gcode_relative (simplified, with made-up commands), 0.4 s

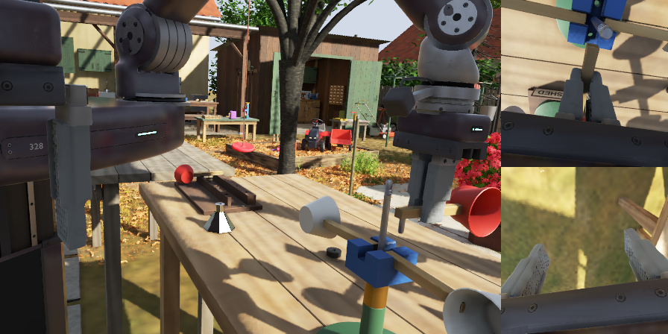R 317 -249 262, 0 0 -100, 39 92 0, 94. L 523 164 208, -2 -1 -100, -77 64 1, 11. Base. Camera 536 -349 349, -45 87 -21, 89 46 5

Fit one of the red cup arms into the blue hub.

T2 G91 G1 X-4.7 Y-4.0 Z-13.5 A0.4 B-0.2 C-0.5 S0.0
